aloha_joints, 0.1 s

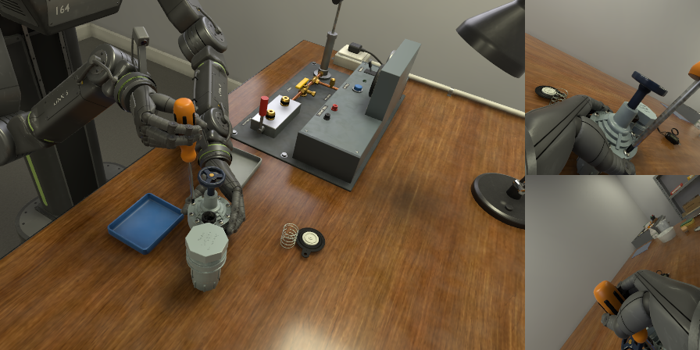R joints 13 14 -16 125 -35 -64 124, 574 -217 241, 96 28 -10, 28 -96 3, 6, tips 12 29 103, 18 49 103, 4 46 103, -9 38 49, -18 35 43. L joints 50 -3 -70 57 -1 -11 126, 601 -222 70, 8 -95 -30, -100 -8 -1, 71, tips 12 1 105, 18 -86 105, 3 -79 107, -10 -77 103, -23 -77 90. Torso joints 638. Camera 840 -581 566, -29 69 -67, 87 49 12
[0.869, -0.055, -1.225, 0.993, -0.011, -0.192, 2.202, 0.88, 0.012, 0.001, 0.105, 0.018, -0.086, 0.105, 0.003, -0.079, 0.107, -0.010, -0.077, 0.103, -0.023, -0.077, 0.090, 0.233, 0.243, -0.281, 2.185, -0.611, -1.119, 2.171, 0.07, 0.012, 0.029, 0.103, 0.018, 0.049, 0.103, 0.004, 0.046, 0.103, -0.009, 0.038, 0.049, -0.018, 0.035, 0.043, 0.638]

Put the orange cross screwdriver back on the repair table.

[0.864, -0.058, -1.218, 0.999, -0.015, -0.211, 2.202, 0.69, 0.015, -0.019, 0.106, 0.018, -0.079, 0.107, 0.002, -0.064, 0.105, -0.011, -0.076, 0.103, -0.023, -0.077, 0.090, 0.257, 0.175, -0.322, 2.135, -0.781, -1.190, 2.240, 0.00, 0.013, 0.059, 0.087, 0.017, 0.034, 0.098, 0.004, 0.036, 0.097, -0.008, 0.037, 0.048, -0.018, 0.035, 0.043, 0.638]
